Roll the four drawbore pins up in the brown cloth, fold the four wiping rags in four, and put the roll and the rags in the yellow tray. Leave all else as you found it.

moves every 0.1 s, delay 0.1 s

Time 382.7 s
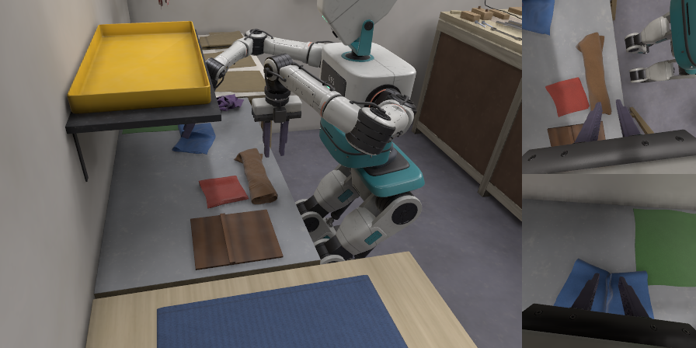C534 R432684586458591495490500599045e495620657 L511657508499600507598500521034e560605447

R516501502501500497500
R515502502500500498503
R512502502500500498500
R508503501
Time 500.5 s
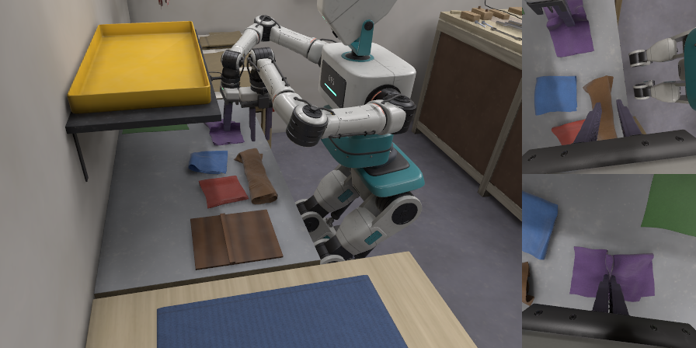C534 R468686599489599498474500597003e503610670 L500665544499600504598500521036e529616474

R501474502
R501473502e505488502
R502471503e506486502
R503468504500500499500
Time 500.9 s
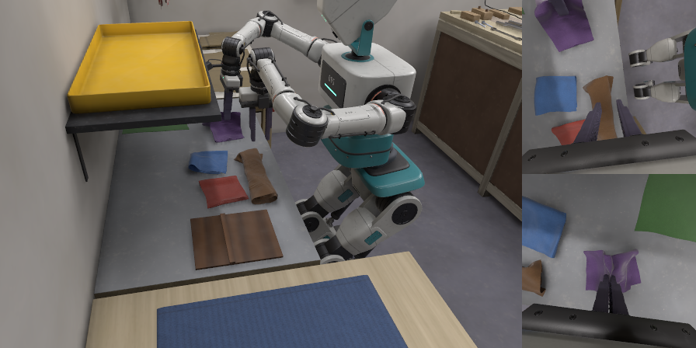C534 R469674600489599497474500597003e505606671 L500665544499600504598500521036e529616474

R504468506
R504472508
R503477509501501500500
R503482511502501501500
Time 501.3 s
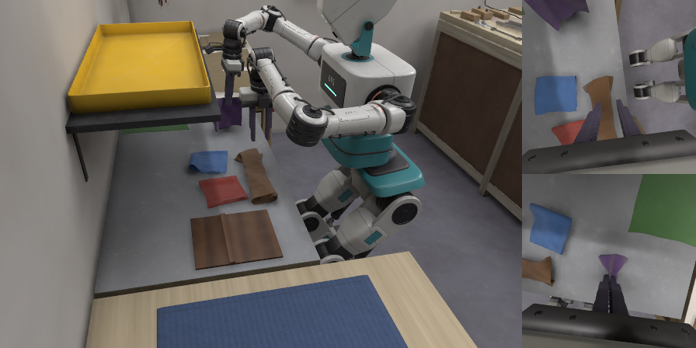C534 R470661603490599497474500597003e507601673 L500665544499600504598500521036e529616474

R502487516503501501500
R501489521504501500500
R500490525505501500500
R500492529505502501500e511497512
